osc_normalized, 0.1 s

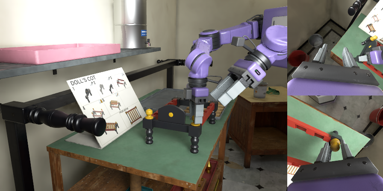R 527 63 896, 0 0 -100, 1 100 0, 37. L 542 258 1028, 70 -10 -71, -14 -99 0, 50. Base. Camera 877 875 1204, -18 -95 -25, -98 19 -1

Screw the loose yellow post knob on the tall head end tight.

[0.000, -0.002, 0.003, 0.000, -0.001, 0.039, 0.22, 0.000, 0.000, 0.000, 0.000, 0.000, 0.000, -0.07, 0.000, 0.000, 0.000]
